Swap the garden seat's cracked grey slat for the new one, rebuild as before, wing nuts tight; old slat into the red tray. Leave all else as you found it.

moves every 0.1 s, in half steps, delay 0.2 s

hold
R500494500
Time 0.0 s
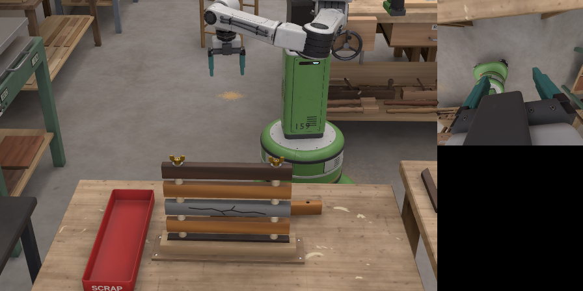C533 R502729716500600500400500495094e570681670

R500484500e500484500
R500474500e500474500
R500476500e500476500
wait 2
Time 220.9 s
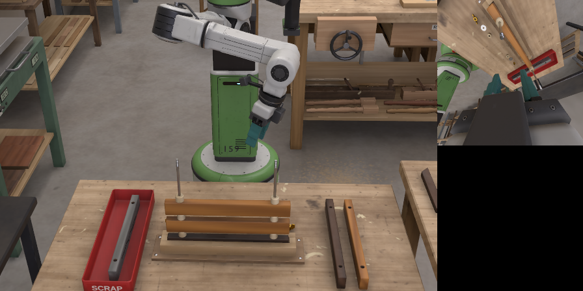C533 R529721594473596508448492415043e472652632

R609498507495526493500e576504476
R609500507494528494500e579506478
R610502510494528494500e583508480
R610508510494526494500e581510486
R605520509494524494500e579518487
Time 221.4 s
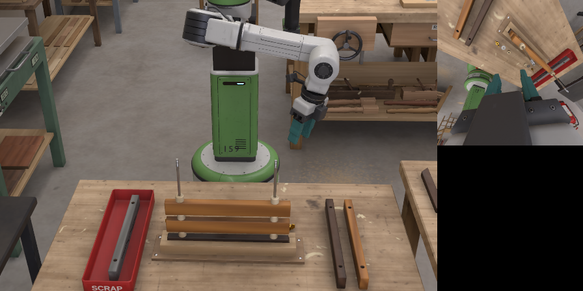C533 R557721595479597509429491430043e494653625

R600534511494526494500e575522490
R587556513494526494500
R573576514494526494500
R553590512494526494500
R536598514494526494500e519550490
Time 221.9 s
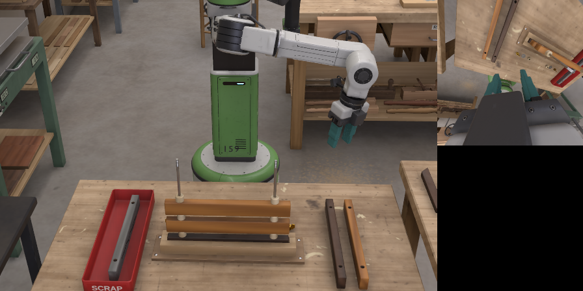C533 R585734599486599508413492452043e513661623

R523604513492526493500e509546492
R518606513492526493500e507550492
R516606512494526494500e510552494
R516606512494526494500e512558495
R516606512494526494500e513558498
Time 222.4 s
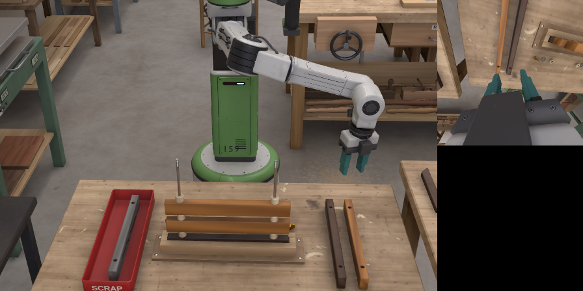C533 R592759602492600505404494473043e518675620

R515604513494526494500e513560498
R516600512494524494500e517562503
R515592511494522494500e516560504
R511570509496518495500e509546505
R506544506498512496500e502528504
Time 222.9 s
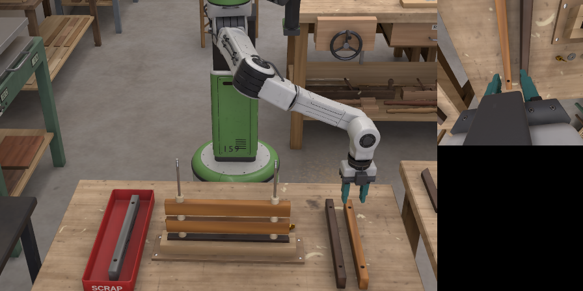C533 R596788605498600502400498497043e522692621

R503520502
hold
hold
hold
R497504485
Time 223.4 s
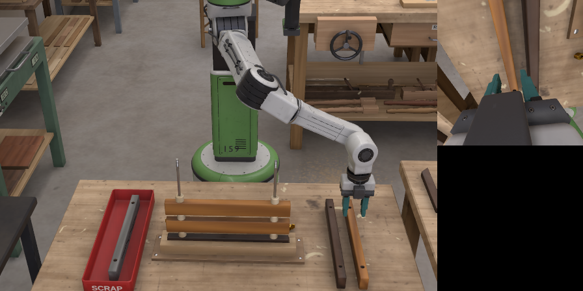C533 R597796606500600500400500504043e523696621

R496512466
R498526443
R497540432e525536512
R497554441498500499500e531544515
R498560460e527550518
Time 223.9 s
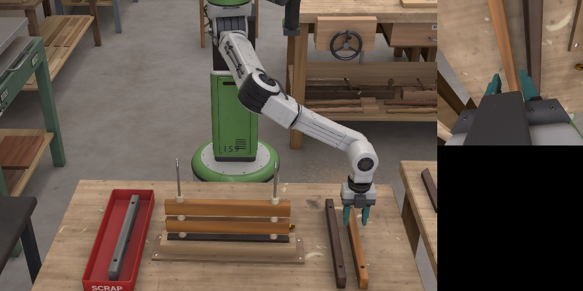C533 R597802595500600500400500504043e526702623

R499552481e523542516
R499534493
R500516500
hold
hold
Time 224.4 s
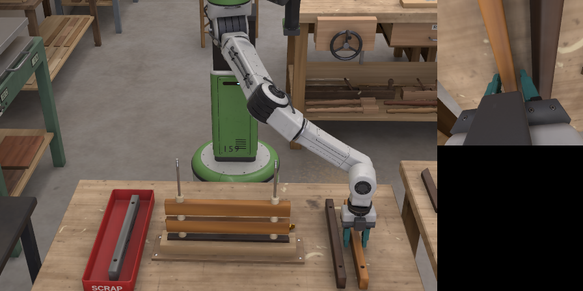C533 R596813590500600500400500504043e531711626

R500498500500500500460
R500498500500500500460
R500498500500500500460
hold
R500500500500500500461
R500500500
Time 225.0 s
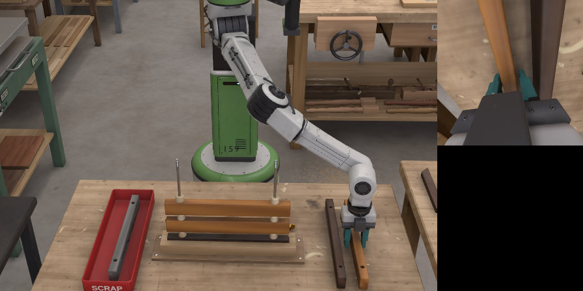C533 R596813590500600500400500504028e531711626

hold
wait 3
R500482500
R500460500
R501430498
R500406500500498500500e475436479
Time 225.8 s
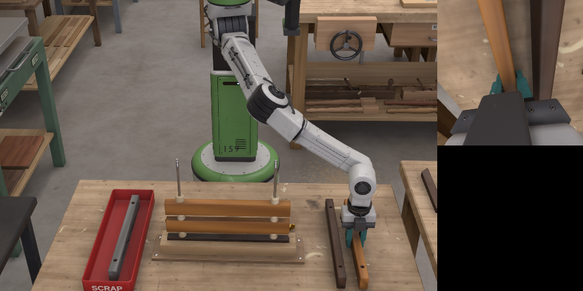C533 R596809590500600500400500504028e530708625

R500392500500492500500e474424481
R500390500500484500500e478424485
R500390500502480501500e480430491
R500388500502480501500
R500388500500482500500e483430497
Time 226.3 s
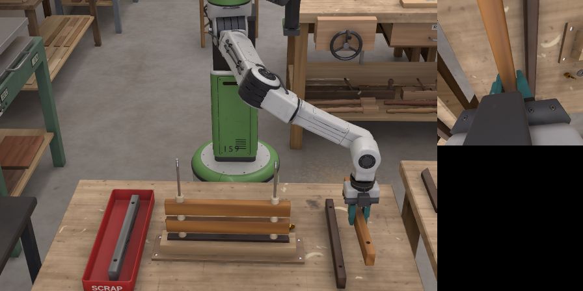C533 R597785590500600499400500496028e523690621

R500388500500482500500e487434499
R500390500500480500500e487438502
R500390500500480500500e488440505
R499390502500480500500e492442507
R499390502502480501500e494444510
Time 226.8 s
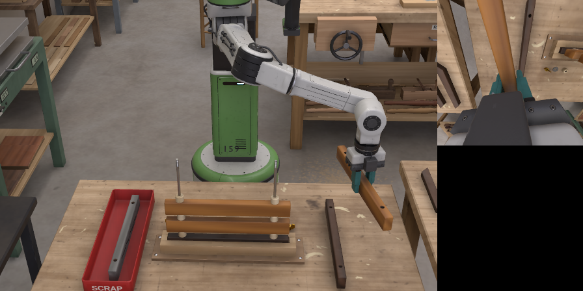C533 R597755590500600499403500478028e519672621

R495392501502480501500e491446511
R484398500500480500500e482448511
R460418498500480500500e460454509
R435442497500476500500
R411468498500470500500
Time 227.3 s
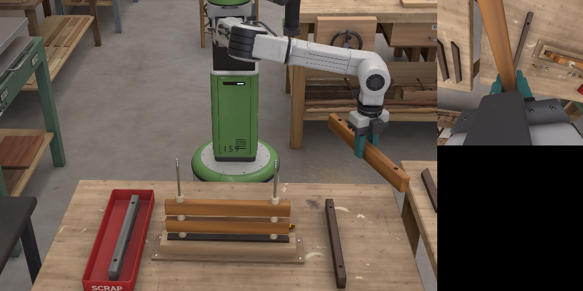C533 R594727590500600500409500459028e513658623

R397486499500466500500
R393498499500464500500e395520502
R392502496502464501500e401522508
R392502496502464501500
R393500499500464500500
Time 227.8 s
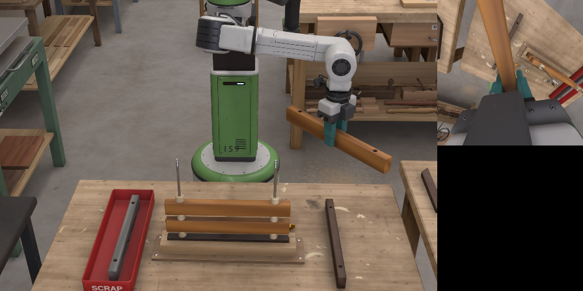C533 R568721589501600500425500433028e487659625

R390500499499464502500e409504531
R391502498499464502500e417504533
R393500499500464500500e419508537
R391502498502464501500e422512541
R391502498502462501500e424512544
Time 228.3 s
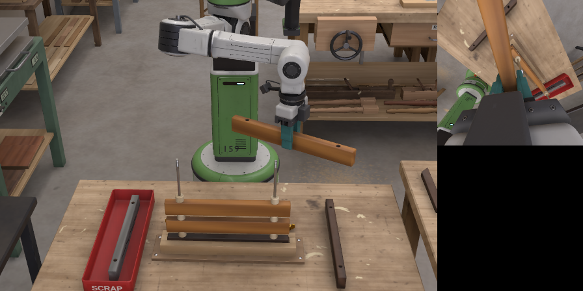C533 R536722588501600499456500410028e462661633

R394500497500464500500e430512545
R397500499500466500500e434514547
R406502499500468500500e447514541
R429500499499476502500e461510533
R454498499499484502500e476506521
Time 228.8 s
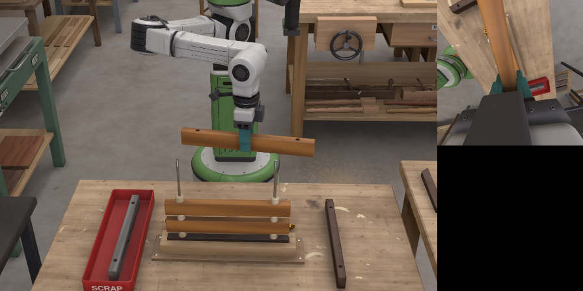C533 R510723587501600500485500401028e443665645

R478498499e490500510
hold
hold
hold
R502512501
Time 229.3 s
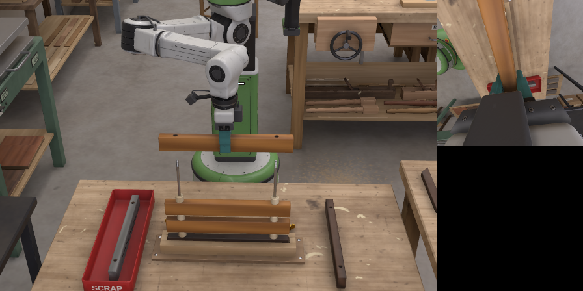C533 R501723587500600500495500400028e440666648

R502526501
R500534500
R500532500
R501526503
R500516500
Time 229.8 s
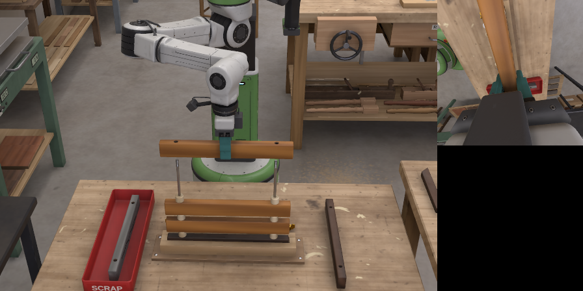C533 R501731587500600500495500400028e440670647

hold
R500500500
hold
hold
R499512502
R499530502e498512499
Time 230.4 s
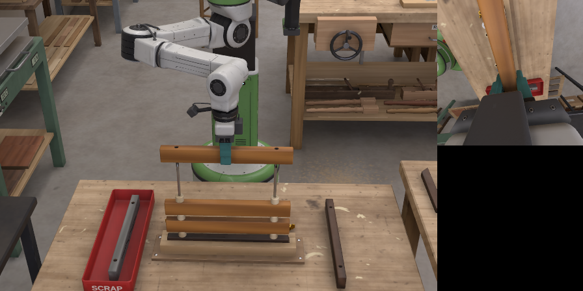C533 R501733587500600500495500400028e440672647

R500552500e500524496
R502570501e498540496
R502582501e498548496
R500582500e500546496
R500570500e503542495
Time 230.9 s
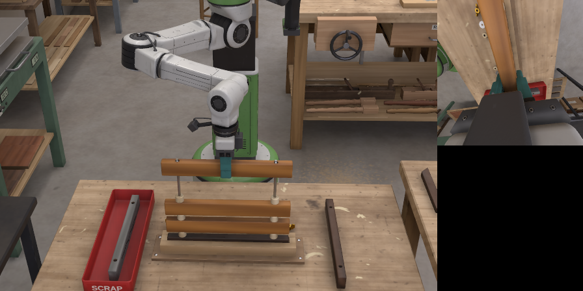C533 R501751587500600500495500400028e439680646

R500552500e502530497
R500532500
R499518502
R501506503
hold
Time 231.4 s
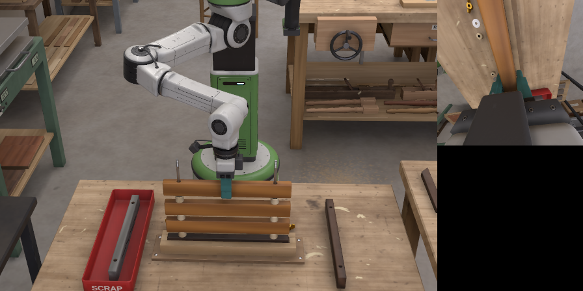C533 R501762587500600500495500400028e440688645

R500498500
hold
R500500500500500500515
hold
hold
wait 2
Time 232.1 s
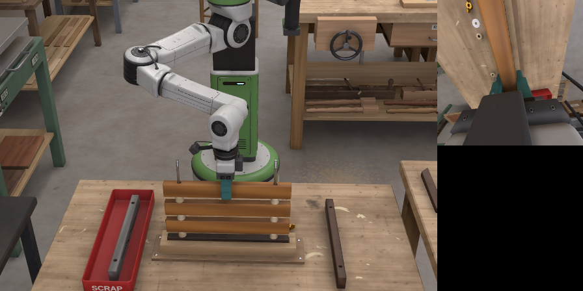C533 R501762587500600500495500400030e440688645

hold
hold
hold
R500484500
R500464500
R499438502
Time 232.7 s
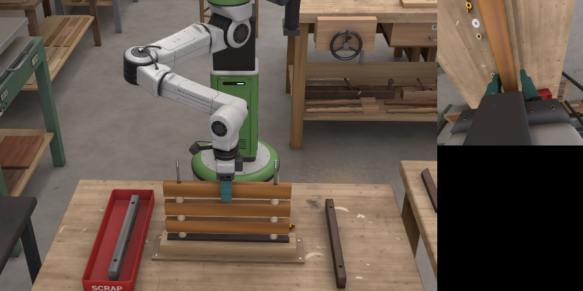C533 R501760587500600500495500400043e440687645

R500422504e497452505
R499426518e494450510
R496442535
R493466561
R488488581
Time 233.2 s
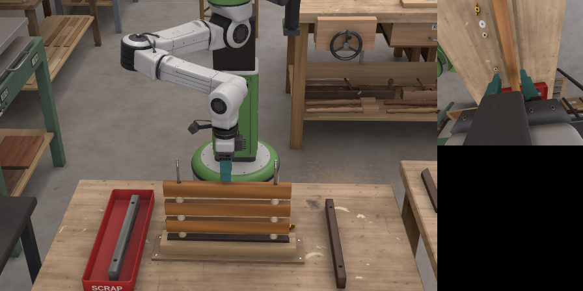C533 R501743592500600499495499400043e437677649

R484512588e459498552
R481534586
R476558567
R472578546
R470590524
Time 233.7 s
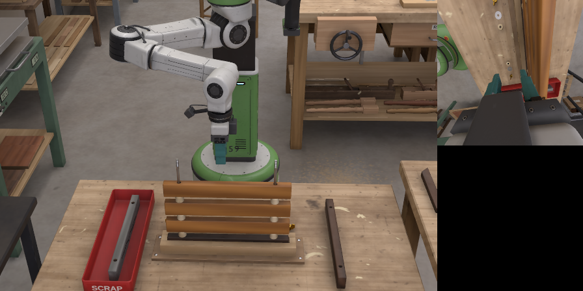C533 R496749612500600499495499400043e427679662

R470596508
R469598501e494556515
R469598501e497550514
R468596500
R470596499
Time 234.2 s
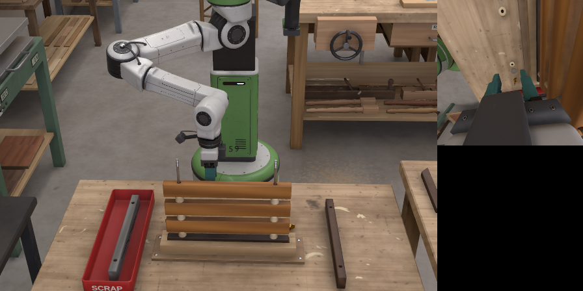C533 R488775615500600500495500400043e423695668

R472590500
R475582500
R479562500
R488538500
R495516501
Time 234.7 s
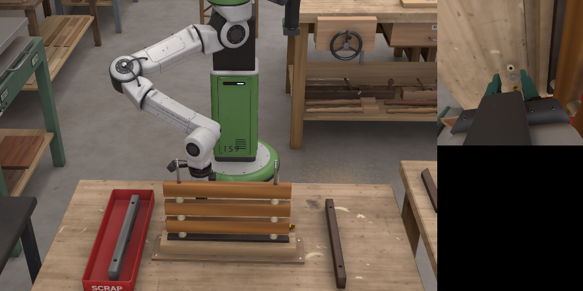C533 R480799615500600500495500400043e424708671

R498504499
hold
hold
R500512500
R500528500
R500544500
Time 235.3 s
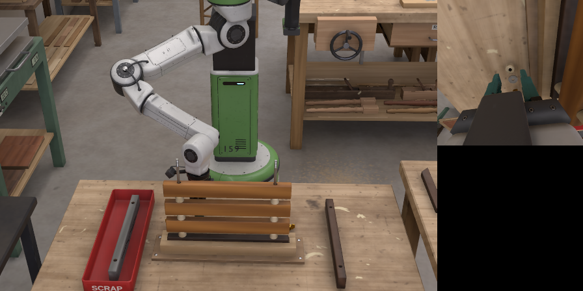C533 R480801614500600500495500400043e424710672

R500550500
R500542500e510520494
R500528500
R500512500
hold
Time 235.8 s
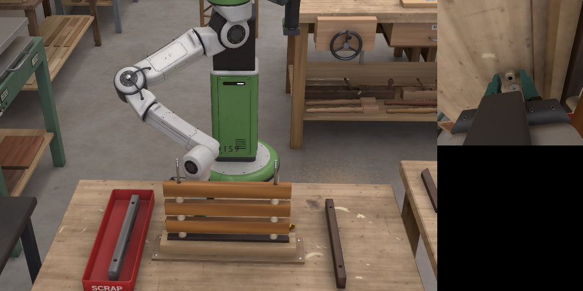C533 R480812614500600500495500400043e427716671

hold
R499500502500500500460
R500500500500500500460
R500498500500500500460
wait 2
R502500501500500500466
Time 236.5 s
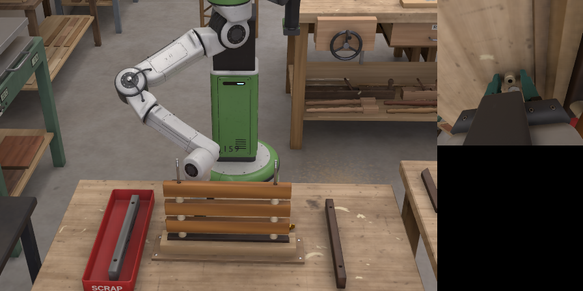C533 R480813614500600500495500400038e427717671

hold
hold
R500500500
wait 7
R498502499
hold
hold
R500484500
R500462500
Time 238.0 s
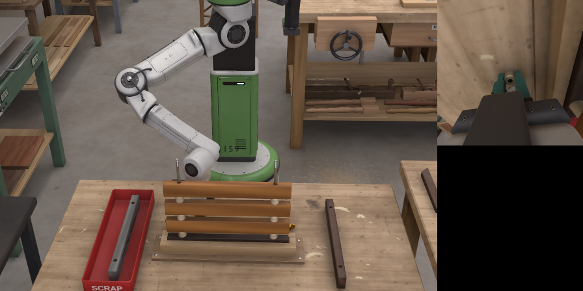C533 R480813614500600500495500400023e427717671

R500434500
R500412500
R497398501
R492392502
R489392503e481420510
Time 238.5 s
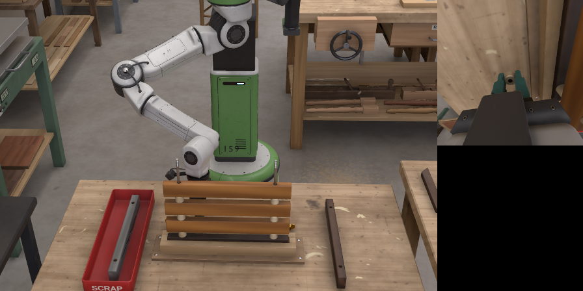C533 R480794614500600499495499400023e423706672

R489392503
R487394502
R487394502
R486394504
R486392504e498422520
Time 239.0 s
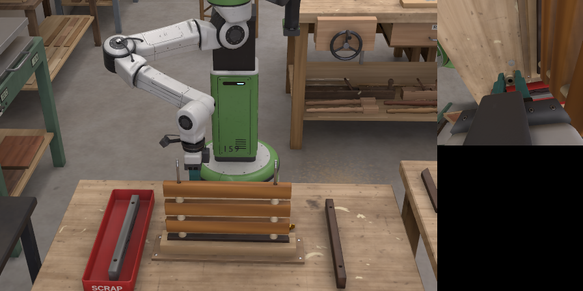C533 R476765615500600500495500400023e419685676

R486392504
R487394499
R485398487
R483406470e513444498
R483424444e519458474
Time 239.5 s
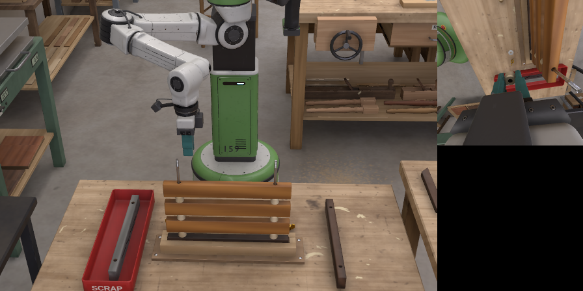C533 R472736614500600500495500400023e419667682

R482446423e525478452
R484472410e527498440
R487488410e529506436
R489498430e524508449
R492500454
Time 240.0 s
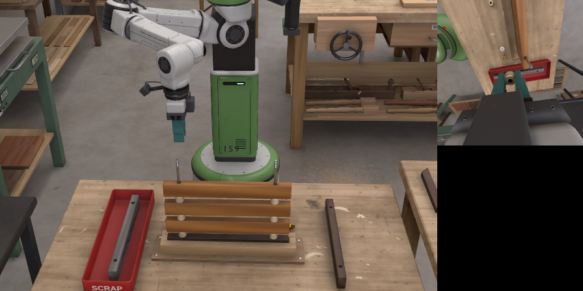C533 R468723594501600501495501400022e426662669

R497502477
hold
R500500500
hold
R500502500
